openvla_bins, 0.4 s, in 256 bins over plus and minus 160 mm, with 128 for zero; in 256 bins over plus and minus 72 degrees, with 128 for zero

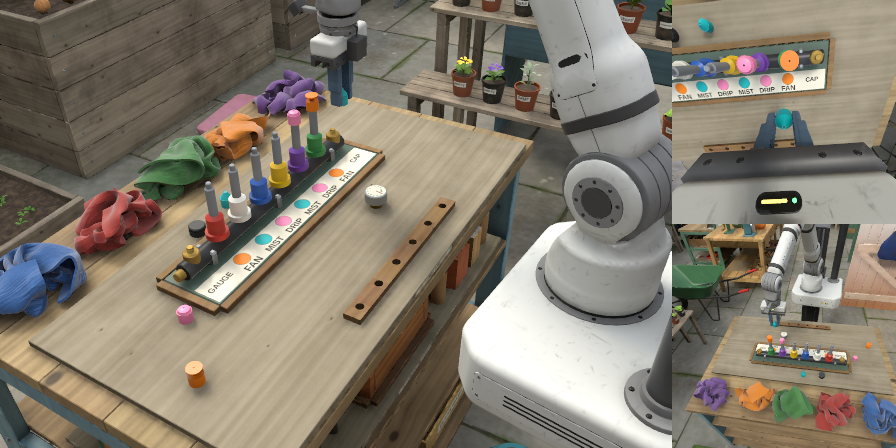R 10 -229 1204, 4 79 61, 53 -53 66, 22. Base. Camera 752, -4 -80 -61

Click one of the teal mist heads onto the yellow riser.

62 148 108 128 128 128 0 128 128 128
